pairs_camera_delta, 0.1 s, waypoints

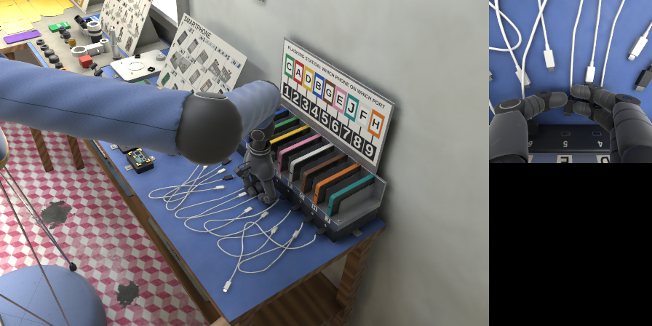R 44 99 1402, 1 74 68, -53 -57 63, 6, tips 0 -17 158, 15 9 159, -15 15 160. Base. Camera 1001, 1 -75 -66

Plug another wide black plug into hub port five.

position x=+3 y=-12 z=-13 rotation rx=+0.0 ry=-0.8 rz=-0.6 grip=-6 thumb thumb_x=+0 thumb_y=+4 thumb_z=-2 index index_x=+0 index_y=-2 index_z=-1 middle middle_x=+0 middle_y=-4 middle_z=-1 | base forward=+0 left=+0 turn_left=+0.0
